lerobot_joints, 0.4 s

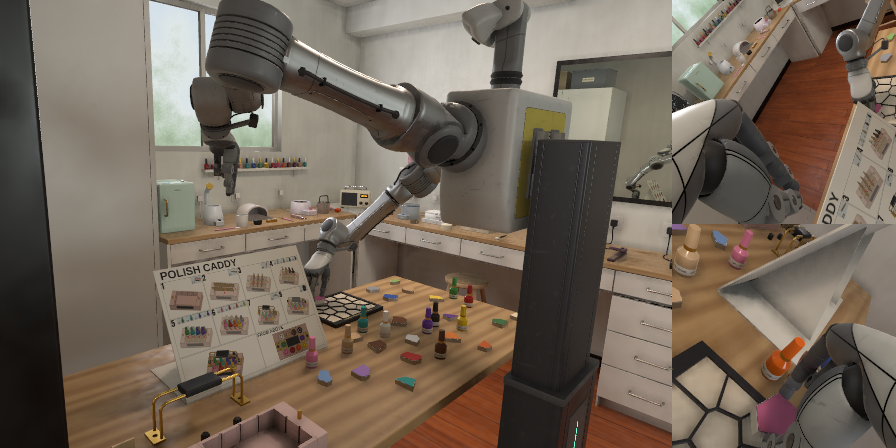R joints 69 20 -115 48 -17 41 74, 618 15 63, -2 2 -100, -20 98 2, 21, tips 14 25 134, 17 76 135, 7 48 67, -11 46 60. L joints 37 104 -35 126 106 -44 -5, 525 399 450, 2 -2 -100, -75 66 -3, 0, tips 17 -40 134, 20 -53 135, 7 -47 74, -11 -44 65. Torso joints 903. Base. Camera -398 973 579, 69 -70 -19, -71 -71 3
{"right_j1.pos": 68.7, "right_j2.pos": 20.4, "right_j3.pos": -114.7, "right_j4.pos": 48.0, "right_j5.pos": -16.6, "right_j6.pos": 40.8, "right_j7.pos": 74.2, "right_grip.pos": 21, "right_thumb_x.pos": 14.3, "right_thumb_y.pos": 24.6, "right_thumb_z.pos": 133.7, "right_index_x.pos": 16.6, "right_index_y.pos": 75.9, "right_index_z.pos": 135.4, "right_middle_x.pos": 7.0, "right_middle_y.pos": 48.5, "right_middle_z.pos": 67.3, "right_ring_x.pos": -10.8, "right_ring_y.pos": 46.2, "right_ring_z.pos": 60.2, "left_j1.pos": 36.8, "left_j2.pos": 104.3, "left_j3.pos": -34.8, "left_j4.pos": 126.5, "left_j5.pos": 105.9, "left_j6.pos": -43.7, "left_j7.pos": -5.4, "left_grip.pos": 0, "left_thumb_x.pos": 16.9, "left_thumb_y.pos": -40.5, "left_thumb_z.pos": 133.6, "left_index_x.pos": 20.0, "left_index_y.pos": -53.2, "left_index_z.pos": 135.0, "left_middle_x.pos": 7.2, "left_middle_y.pos": -47.5, "left_middle_z.pos": 74.0, "left_ring_x.pos": -10.7, "left_ring_y.pos": -44.1, "left_ring_z.pos": 65.5, "t1.pos": 902.6, "forward.pos": 0.0, "left.pos": 0.0, "turn_left.pos": 0.0}

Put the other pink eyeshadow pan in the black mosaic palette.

{"right_j1.pos": 66.8, "right_j2.pos": 18.7, "right_j3.pos": -114.5, "right_j4.pos": 45.0, "right_j5.pos": -16.0, "right_j6.pos": 39.9, "right_j7.pos": 73.5, "right_grip.pos": 6, "right_thumb_x.pos": 15.3, "right_thumb_y.pos": 39.2, "right_thumb_z.pos": 130.9, "right_index_x.pos": 18.2, "right_index_y.pos": 62.0, "right_index_z.pos": 132.5, "right_middle_x.pos": 7.0, "right_middle_y.pos": 48.5, "right_middle_z.pos": 67.3, "right_ring_x.pos": -10.8, "right_ring_y.pos": 46.3, "right_ring_z.pos": 60.2, "left_j1.pos": 36.8, "left_j2.pos": 104.3, "left_j3.pos": -34.8, "left_j4.pos": 126.4, "left_j5.pos": 106.0, "left_j6.pos": -43.7, "left_j7.pos": -5.5, "left_grip.pos": 0, "left_thumb_x.pos": 18.0, "left_thumb_y.pos": -43.7, "left_thumb_z.pos": 132.6, "left_index_x.pos": 20.0, "left_index_y.pos": -55.3, "left_index_z.pos": 135.1, "left_middle_x.pos": 7.2, "left_middle_y.pos": -47.5, "left_middle_z.pos": 74.0, "left_ring_x.pos": -10.7, "left_ring_y.pos": -44.1, "left_ring_z.pos": 65.4, "t1.pos": 902.6, "forward.pos": 0.0, "left.pos": 0.0, "turn_left.pos": 0.0}
